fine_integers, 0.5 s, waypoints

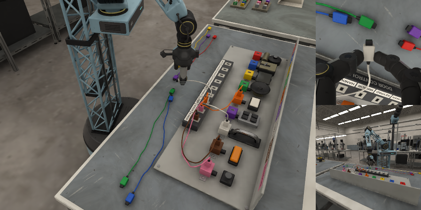R 477 -293 87, 3 3 -100, -13 99 2, 14, tips 0 -19 176, 30 96 176, 0 18 177, -30 96 176. Base. Camera 528 -1200 773, -13 71 -69, 98 18 0
47707,-29264,8699,-2020,31049,406,1429,0,-1926,17551,3034,9631,17571,0,1833,17747,-3035,9553,17586,0,0,0

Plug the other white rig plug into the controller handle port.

48628,-28896,10612,7910,29904,690,0,0,-702,17061,3034,9451,17670,0,97,17008,-3034,9404,17614,-4,0,-2
